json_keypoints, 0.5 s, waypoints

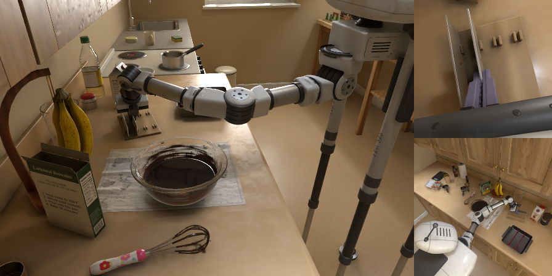R 943 -154 38, 14 -48 -87, -96 -27 -1, 2. Base. Camera 757 908 559, -8 -86 -51, -99 10 -1
{"arm": {"points": [925.8, -96.2, 142.0, 953.4, -150.5, 38.0, 931.9, -156.6, 37.9]}, "base": [0.0, 0.0, 0.000]}

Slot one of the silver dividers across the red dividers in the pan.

{"arm": {"points": [923.7, -96.8, 183.7, 950.4, -151.4, 79.7, 930.9, -156.9, 79.6]}}
